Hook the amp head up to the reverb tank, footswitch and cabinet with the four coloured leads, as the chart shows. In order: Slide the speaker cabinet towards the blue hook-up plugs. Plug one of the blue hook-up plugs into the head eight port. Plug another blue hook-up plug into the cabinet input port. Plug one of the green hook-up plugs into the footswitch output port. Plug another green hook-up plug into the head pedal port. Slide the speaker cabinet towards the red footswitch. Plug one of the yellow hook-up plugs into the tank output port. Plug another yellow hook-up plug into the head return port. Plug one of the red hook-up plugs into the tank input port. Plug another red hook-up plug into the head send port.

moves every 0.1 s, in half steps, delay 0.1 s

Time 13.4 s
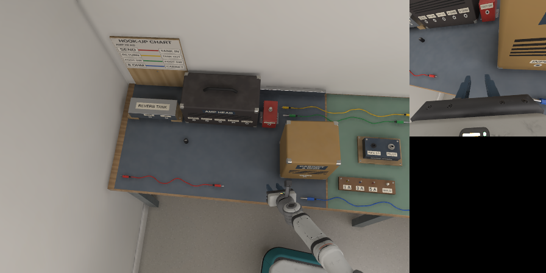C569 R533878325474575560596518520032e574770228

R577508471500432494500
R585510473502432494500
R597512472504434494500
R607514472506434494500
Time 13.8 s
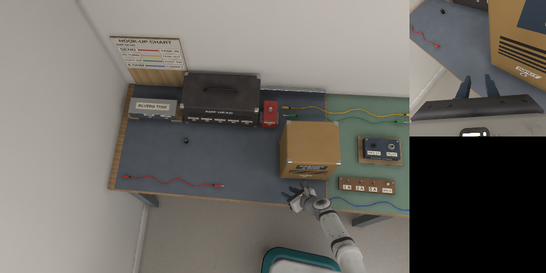C569 R548879319452576544578514561032e578770226

R617518474508434494500
R621520478510434494500
R619522482512436496500
R611522488512442498500
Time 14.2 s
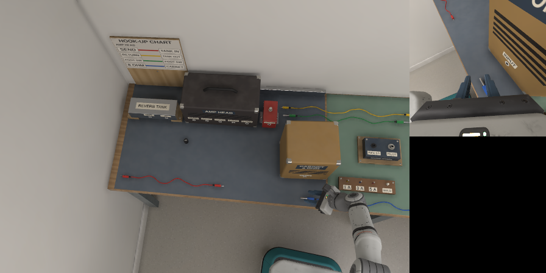C569 R571882314439576524543507590032e585771236

R590518493510454498500
R566514498506466498500
R534508499504482498500
R512504502
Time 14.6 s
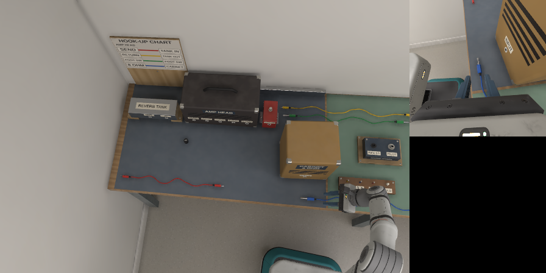C569 R588885313434575509514500599032e596776248

hold
hold
R500500502
hold
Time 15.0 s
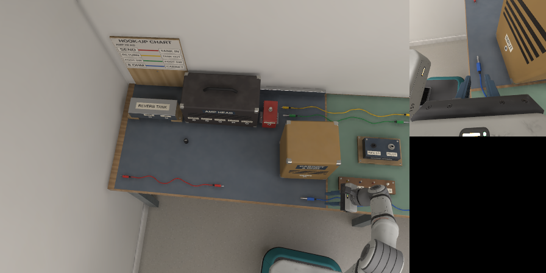C569 R588886313435575509514500599032e597776249

hold
R500498502
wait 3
R480516505500498500500
R462534509500496500500
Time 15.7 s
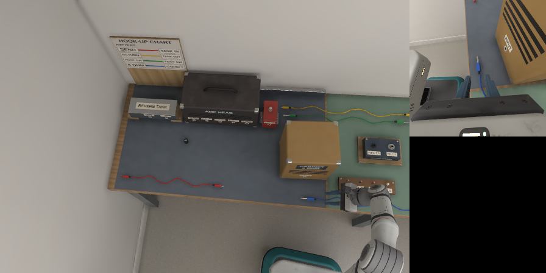C569 R588885313435575509514500599032e596776249

R448552510500494500500
R450554510500494500500
R462546507
R476532505
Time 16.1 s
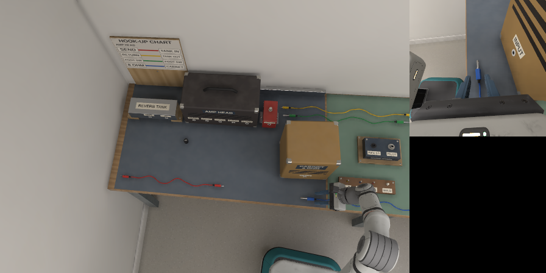C569 R578895315434575506510500600032e596779256

R486524501
R490520502500500500468
hold
hold
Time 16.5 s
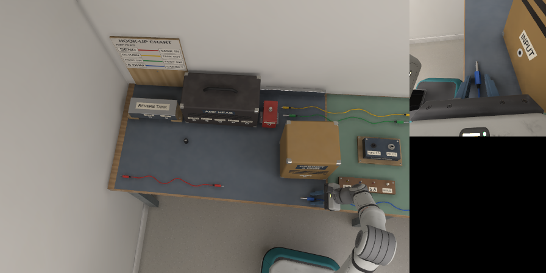C569 R575900316434575506510500600032e596781260

R500500500
hold
hold
hold
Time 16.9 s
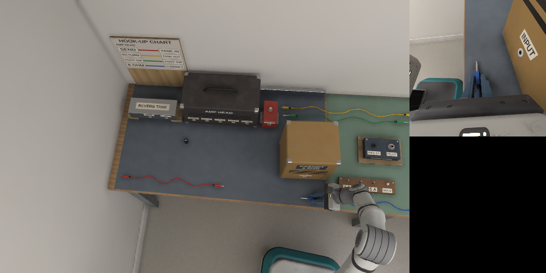C569 R575900316434575506510500600013e596781260

hold
R500474500
R494448500
R456434492502508500500
R412444485502516500500
R380458490502522500500
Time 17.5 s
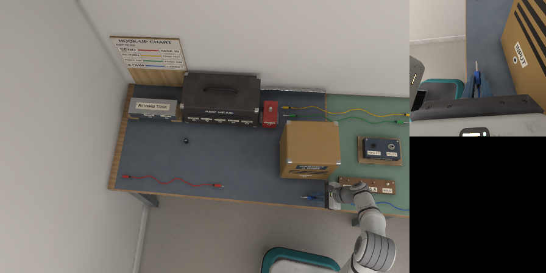C569 R573892316435575508511500599013e592777254

R370470499502526502500
R366482511500528504500
R365486517500528504500
R365488523500530504500
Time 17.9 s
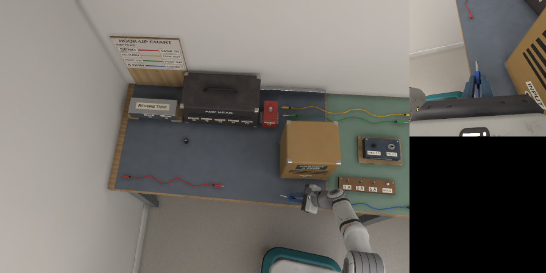C569 R548886315437575519528499596013e581772242

R365488525500534504500
R365490527498536504500
R367492531498540504500
R370492539498544502500
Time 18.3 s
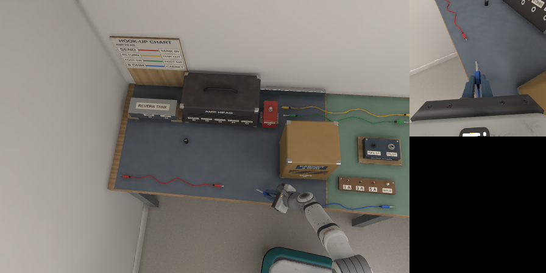C569 R522884319441574532548501588013e573772239

R374494547498548502500
R384496566498550502500
R397500586498554502500
R424502613500560502500
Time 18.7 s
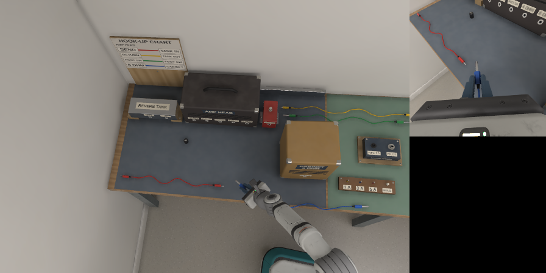C569 R497883328453574548573502568013e561775244

R453506632500564500500
R497510644500562498500
R535516645500558498500
R565518640500554498500
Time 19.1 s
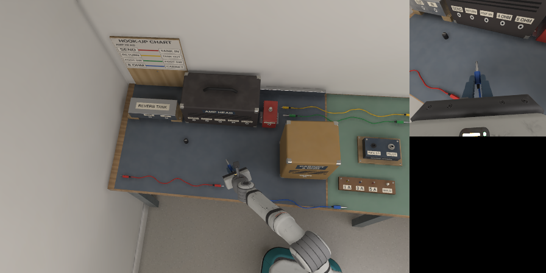C569 R486885351476575562594503533013e547784257

R577520633500550496500
R580520621500542496500
R574518607500534496500
R553512586500522498500
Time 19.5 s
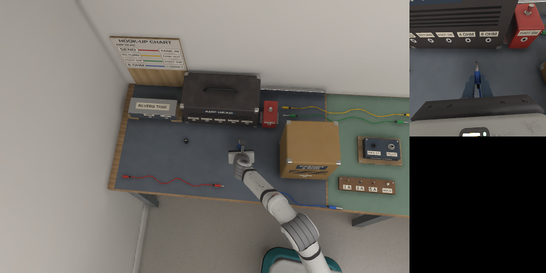C569 R499888377499575566600501500013e543794272

R530506563
R513500534502504500500
R503500514
hold
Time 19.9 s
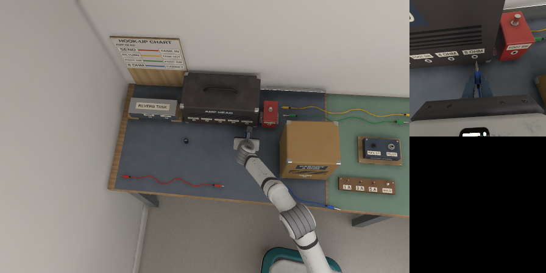C569 R506890390506576565600500490013e543801281

hold
R502500500
hold
hold
R502500498
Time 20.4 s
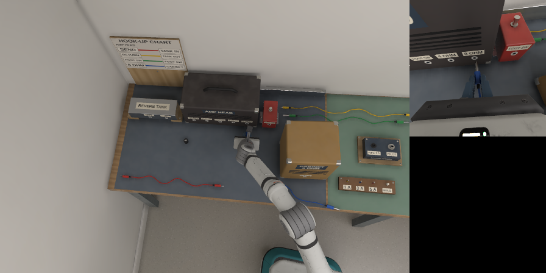C569 R506890390506575566599500490013e543801281

hold
hold
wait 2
R498500504
R494500508
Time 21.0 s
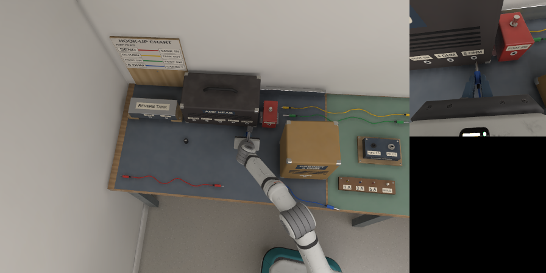C569 R507890390506575566599500490013e544801281

R492502510
R496500510
R500500512
R504498512
